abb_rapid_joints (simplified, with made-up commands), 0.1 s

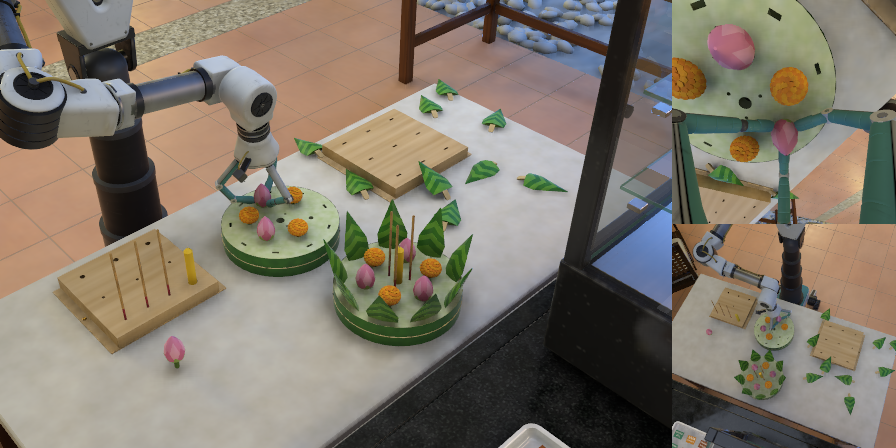R joints 72 20 -100 108 75 -73 -90, 427 81 38, -12 13 -98, -99 -1 12, 28, tips 0 -20 167, 18 11 167, -17 10 167. Torso joints 455. Base. Camera 1524 -712 1056, -58 52 -62, 67 74 -1
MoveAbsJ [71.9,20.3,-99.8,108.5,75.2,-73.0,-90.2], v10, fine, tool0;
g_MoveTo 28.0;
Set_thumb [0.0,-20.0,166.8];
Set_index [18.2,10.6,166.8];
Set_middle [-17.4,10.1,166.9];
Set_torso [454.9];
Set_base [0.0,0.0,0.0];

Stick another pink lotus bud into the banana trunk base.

MoveAbsJ [71.6,20.1,-99.9,108.1,75.0,-72.8,-90.4], v30, fine, tool0;
g_MoveTo 13.4;
Set_thumb [0.0,-14.4,164.3];
Set_index [11.2,6.9,164.1];
Set_middle [-10.0,5.6,163.5];
